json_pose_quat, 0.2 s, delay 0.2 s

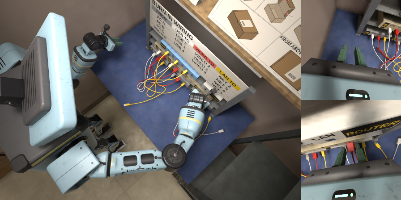R 662 -342 138, 50 -1 -87, -1 -100 0, 30. L 512 244 185, 72 0 -70, -1 -100 -1, 24. Base. Camera 225 -380 1166, 19 21 -96, 76 -65 0
{"right": {"position": [0.662, -0.342, 0.138], "rotation": [0.002, 0.966, -0.005, 0.257], "gripper": 0.030}, "left": {"position": [0.512, 0.244, 0.185], "rotation": [0.001, -0.921, 0.003, -0.389], "gripper": 0.024}, "base": [0.000, 0.000, 0.000]}

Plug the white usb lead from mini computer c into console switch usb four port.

{"right": {"position": [0.619, -0.341, 0.158]}, "left": {"position": [0.513, 0.244, 0.185]}}
